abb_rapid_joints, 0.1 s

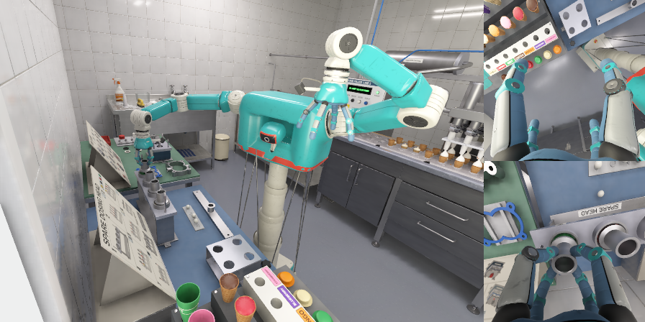R joints 52 73 -54 85 85 -83 6, 480 -466 238, 1 1 -100, 96 26 1, 29, tips 0 -21 123, 21 0 123, 0 22 123, -22 0 122. L joints 100 77 -59 100 -63 115 -37, 391 321 572, 0 0 -100, 0 -100 0, 126, tips 0 73 123, 73 0 123, 0 -73 123, -73 0 123. Torso joints 554. Base. Camera 1037 540 736, -73 -56 -39, -63 77 8
T_ROB_R: MoveAbsJ [51.6,72.8,-54.5,84.7,85.5,-82.9,6.2], vmax, fine, tool0;
T_ROB_R: g_MoveTo 28.9;
T_ROB_R: Set_thumb [0.0,-20.5,123.1];
T_ROB_R: Set_index [20.6,0.0,123.3];
T_ROB_R: Set_middle [0.0,21.7,122.8];
T_ROB_R: Set_ring [-21.7,0.0,122.2];
T_ROB_L: MoveAbsJ [99.8,77.3,-58.7,99.5,-63.1,114.8,-37.5], vmax, fine, tool0;
T_ROB_L: g_MoveTo 126.1;
T_ROB_L: Set_thumb [0.0,72.7,123.1];
T_ROB_L: Set_index [72.8,0.0,123.1];
T_ROB_L: Set_middle [0.0,-72.8,123.1];
T_ROB_L: Set_ring [-72.8,0.0,123.1];
Set_torso [554.0];
Set_base [0.0,0.0,0.0];

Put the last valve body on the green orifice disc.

T_ROB_R: MoveAbsJ [51.4,72.5,-56.1,84.3,85.3,-81.0,6.1], vmax, fine, tool0;
T_ROB_R: g_MoveTo 14.0;
T_ROB_R: Set_thumb [0.0,-2.8,114.2];
T_ROB_R: Set_index [-4.5,-1.0,109.3];
T_ROB_R: Set_middle [1.0,-2.3,110.8];
T_ROB_R: Set_ring [1.2,-1.0,109.4];
T_ROB_L: MoveAbsJ [99.9,77.3,-58.6,99.4,-63.0,115.0,-37.5], vmax, fine, tool0;
Set_torso [552.7];
Set_base [-0.1,0.0,0.0];
